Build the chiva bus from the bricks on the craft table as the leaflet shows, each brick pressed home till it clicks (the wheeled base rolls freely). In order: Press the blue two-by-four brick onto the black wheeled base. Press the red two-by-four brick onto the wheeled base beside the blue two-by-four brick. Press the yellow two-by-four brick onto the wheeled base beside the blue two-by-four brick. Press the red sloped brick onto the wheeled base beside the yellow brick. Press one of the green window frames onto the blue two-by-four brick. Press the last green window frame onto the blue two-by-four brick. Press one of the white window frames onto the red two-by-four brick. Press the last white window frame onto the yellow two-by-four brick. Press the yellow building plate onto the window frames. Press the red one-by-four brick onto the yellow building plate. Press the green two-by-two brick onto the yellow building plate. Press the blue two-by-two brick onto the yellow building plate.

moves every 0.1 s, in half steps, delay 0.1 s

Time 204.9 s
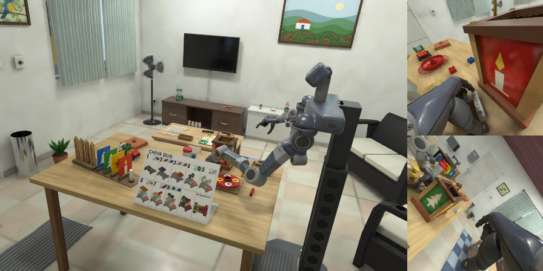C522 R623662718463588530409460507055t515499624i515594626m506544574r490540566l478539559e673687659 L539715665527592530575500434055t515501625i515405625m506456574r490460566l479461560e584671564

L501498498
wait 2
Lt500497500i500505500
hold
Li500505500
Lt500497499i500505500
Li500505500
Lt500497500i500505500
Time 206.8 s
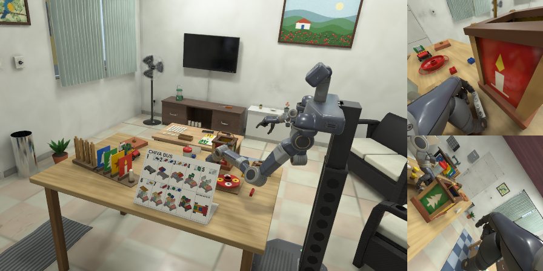C522 R623662718463588530409460507055t515499624i515594626m506544574r490540566l478539559e673687659 L539713665526592530575500434039t515491624i515419625m506456571r490460563l479461557e583671564

L502452499t502478498m500500497r500500497l500500498
L502476499
Li501521497m500500497r500500497l500499498
hold
Lm500500497r500499498l500499498
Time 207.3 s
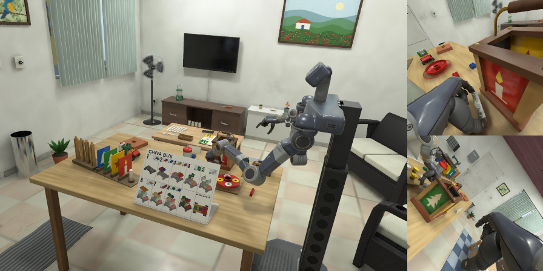C522 R623662718463588530409460507055t515499624i515594626m506544574r490540566l478539559e673687659 L539704665526592530575500434039t515492624i516419625m506456566r490460559l479460554e582670564

hold
hold
Rt500499500i500502499 Lm500499499r499499499l500499499
Rt500496500i500506499
Rt500492500i500509499
Rt500491499i500510499 Lr500498499
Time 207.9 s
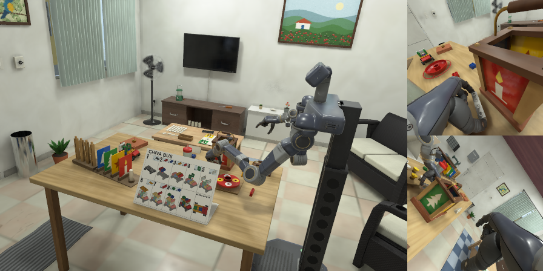C522 R623662718463588530409460507059t515496624i515598625m506544574r490540566l478539559e673687659 L539705665526592530575500434040t515492624i515419625m506455563r490458556l478458551e582670564

Rt500493499
hold
hold
hold
R494506482502492494500t500504501i500496501 L502470499499500504500
R487512463503484490500t500512501i500488501 L502440499497498510500e482488497
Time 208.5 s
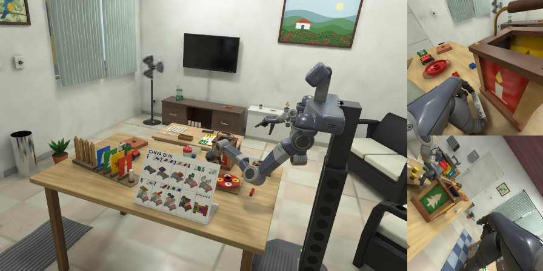C522 R623662717464588530409460507071t515488623i515604624m506544574r490540566l478539559e673687659 L539704665526592529575500434040t515492624i515419625m506455563r490457556l478458551e582670564

R480518449504476486500t500515500i500488500 L502414499498496516500e478482498
R475524440505470483500t500513497i500492499 L505398497497496518500e477478502
R474526435507468483500t500509495i500495495 L505390497499496520500e473472507
R474526433506468485500t500512501i500489501m500500499r500500499l500500499 L504392499499496520500
R472526433503466488500t500499501i500499498m500500501r499500500l501500500 L506392500499496520500
